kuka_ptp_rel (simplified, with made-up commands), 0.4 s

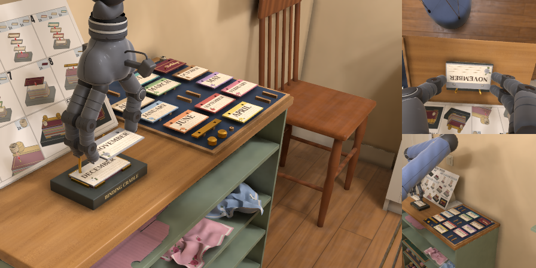R joints 116 5 -110 103 -67 21 109, 665 152 902, 0 0 -100, 20 98 0, 96, tips 0 -60 177, 15 57 178, -15 58 178. Torso joints 561. Camera 264 880 1346, 27 -84 -46, -94 -34 7

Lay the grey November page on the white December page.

PTP_REL {A1 -0.23, A2 -0.12, A3 -0.30, A4 -0.75, A5 0.03, A6 0.01, A7 -0.65}
GRIP(80.8)
